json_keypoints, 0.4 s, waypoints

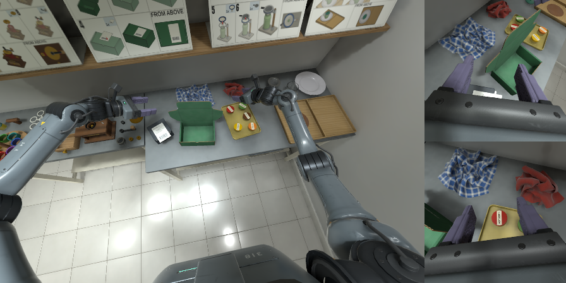R 725 -261 213, 66 39 -64, 51 -86 0, 70. L 659 209 316, 38 -73 -57, -88 -47 0, 70. Base. Camera 215 -10 873, 36 -6 -93, -18 -98 0
{"right": {"points": [645.7, -307.6, 289.7, 702.1, -222.2, 212.6, 747.7, -299.8, 212.5]}, "left": {"points": [612.8, 296.6, 384.6, 618.7, 188.3, 316.2, 698.4, 230.2, 316.0]}, "base": [0.0, 0.0, 0.000]}

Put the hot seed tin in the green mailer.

{"right": {"points": [645.3, -307.5, 191.9, 701.7, -222.0, 114.8, 747.3, -299.5, 114.6]}, "left": {"points": [612.9, 296.4, 287.3, 618.9, 188.2, 219.0, 698.5, 230.2, 218.7]}}
